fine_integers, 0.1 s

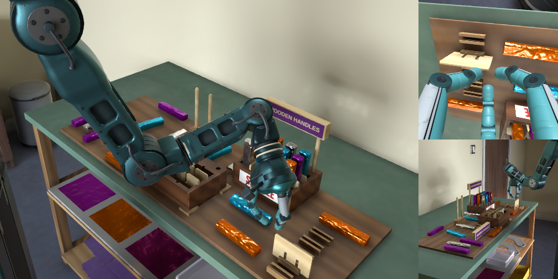R 497 -65 126, 9 -13 -99, -7 99 -14, 22, tips 0 -19 152, 17 10 152, -17 10 152. Base. Camera 141 -757 834, 23 81 -55, 97 -26 2
49697,-6504,12562,-1166,30511,-2091,2218,0,-1890,15229,1707,986,15235,-1695,978,15249,0,0,0

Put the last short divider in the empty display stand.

50627,-7972,12657,-103,30522,-2309,2214,0,-1882,15229,1666,993,15222,-1642,967,15255,15,-2,0
